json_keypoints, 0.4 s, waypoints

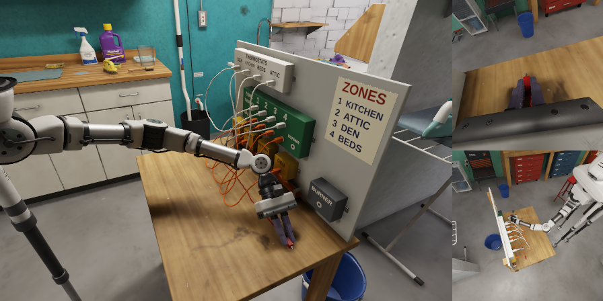R 834 -269 16, -2 -76 -65, -100 2 0, 13. Base. Camera 494 -615 585, 34 78 -52, 91 -40 0
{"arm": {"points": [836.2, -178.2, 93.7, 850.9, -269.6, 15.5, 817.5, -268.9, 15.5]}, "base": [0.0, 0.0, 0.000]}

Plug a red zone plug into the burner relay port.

{"arm": {"points": [829.8, -190.0, 109.7, 837.8, -281.2, 31.5, 817.8, -280.8, 31.5]}, "base": [-0.1, 0.2, 0.000]}
